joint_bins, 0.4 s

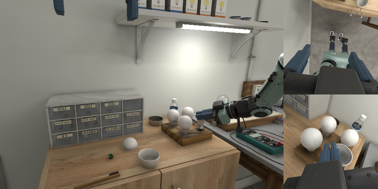R joints 0 44 -35 86 -73 -54 19, 596 -286 114, 81 43 -40, 58 -70 42, 5. L joints -24 8 4 66 -22 109 20, 323 167 442, 0 0 -100, 0 -100 0, 94. Torso joints 318. Camera 46 206 380, 90 -36 -25, -36 -93 1

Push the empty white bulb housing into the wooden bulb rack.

132 135 131 126 134 126 121 12 128 128 128 128 128 128 128 255 128
